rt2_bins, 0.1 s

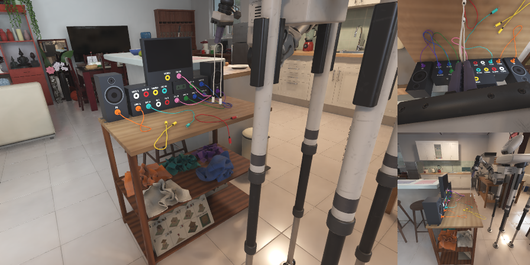R 581 -57 1193, 33 8 -94, -23 97 0, 3. Base. Camera -313 671 1209, 77 -51 -39, -57 -82 -5

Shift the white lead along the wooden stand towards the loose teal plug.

0 129 129 135 128 128 121 247 128 128 128
